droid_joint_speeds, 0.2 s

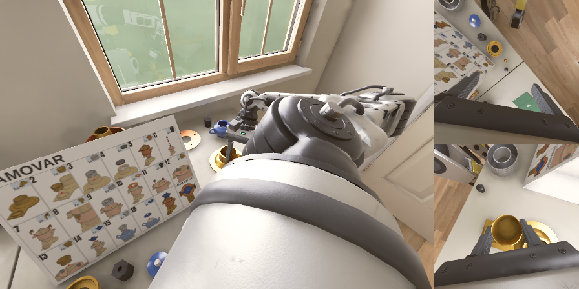R joints 106 128 -120 113 -78 85 -106, 164 -436 98, 0 48 -88, 100 2 1, 56. L joints 106 34 -85 107 -73 100 -105, 390 103 320, 0 0 -100, 0 100 0, 110. Torso joints 398. Base. Head -66 43. Camera 74 -75 526, 30 -66 -69, -91 -41 0

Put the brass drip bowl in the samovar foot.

[-0.20, -0.08, -0.22, -0.11, -0.20, 0.06, -0.98, 0.59, 0.00, 0.00, 0.00, -0.01, 0.00, 0.00, 0.00, 0.00, 0.000, 0.000, 0.000, 0.00, 0.00, 0.00]
